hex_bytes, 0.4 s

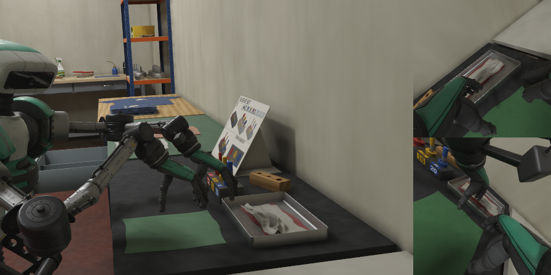R -84 420 1273, -1 100 0, 96 0 29, 86, tips 15 -4 124, 21 97 126, 4 97 125, -12 98 121, -27 95 107. L 1 436 1385, -1 99 -15, -100 -1 0, 86, tips 15 4 125, 21 -97 125, 4 -97 125, -13 -98 122, -27 -97 106. Base. Camera 526, -1 19 98, 100 5 0

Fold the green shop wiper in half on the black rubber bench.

8008008008008008001AB80080080080080080080080080080080080080080080079C8937DE80E7C17E51B9800800800800800800800800800800800800800800800800800800
